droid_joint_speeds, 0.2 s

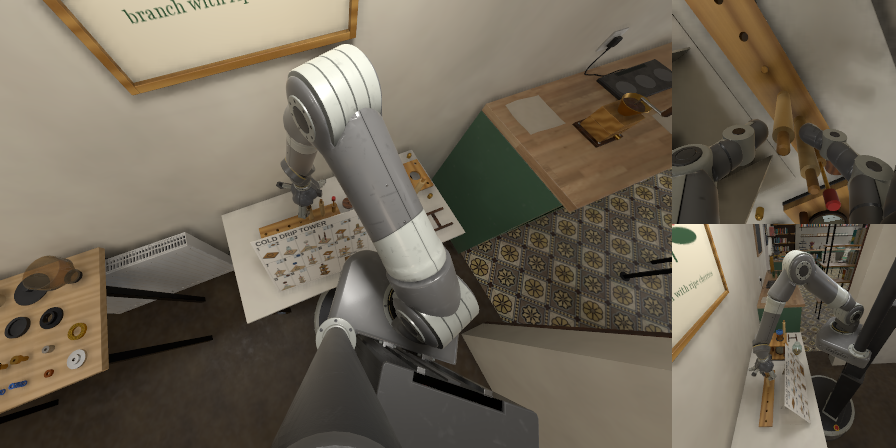R joints -54 47 -1 111 -6 26 44, 353 398 150, 0 0 -100, 100 3 0, 30, tips 0 -28 176, 30 123 159, 0 26 178, -30 125 157. Torso joints 892. Base. Head 17 69. Camera -6 173 995, 35 10 -93, 29 -96 0

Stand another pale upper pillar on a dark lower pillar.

[0.00, 0.01, 0.00, -0.01, 0.00, -0.01, 0.00, 0.80, 0.000, 0.000, 0.000, 0.000, 0.000, 0.000, 0.000, 0.000, 0.000, 0.000, 0.000, 0.000, 0.000, 0.000, 0.000, 0.00, 0.00, 0.00]
